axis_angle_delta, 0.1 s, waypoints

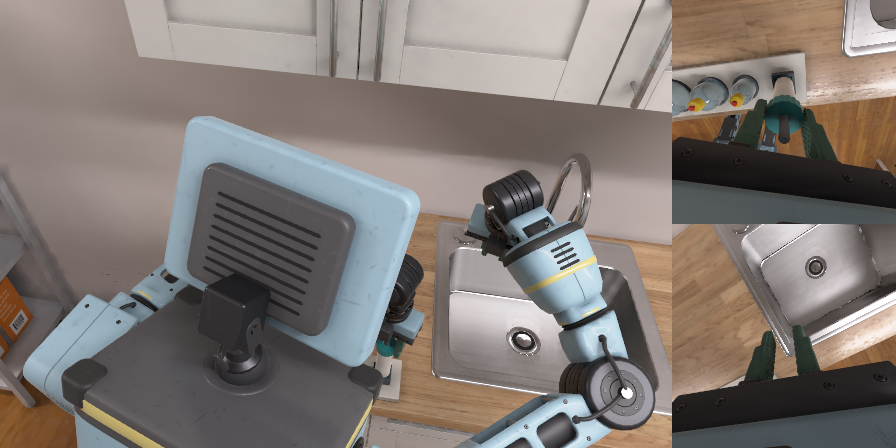R 548 -246 309, 34 0 -94, 1 -100 1, 22. L 365 -115 140, 0 0 -100, -6 -100 0, 41. Base. Camera -195 -261 1040, 64 31 -70, 45 -89 2

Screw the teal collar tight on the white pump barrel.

right position: 0.0 0.0 0.0
left position: 0.0 0.0 0.0; rotation: 0.00 0.00 -1.00 45.4; gripper: 3.1
base: 0.0 0.0 0.0
